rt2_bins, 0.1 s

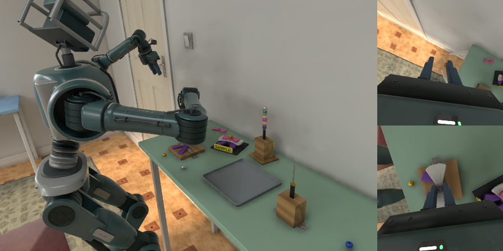R 408 -28 851, -6 31 -95, 98 19 0, 17. L 414 403 1054, 37 17 -92, 42 -91 0, 32. Base. Camera 110 -996 1337, 28 87 -39, 94 -34 -8

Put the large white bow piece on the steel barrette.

0 128 128 128 128 128 128 254 128 128 128 128 128 128 181 128 128 128
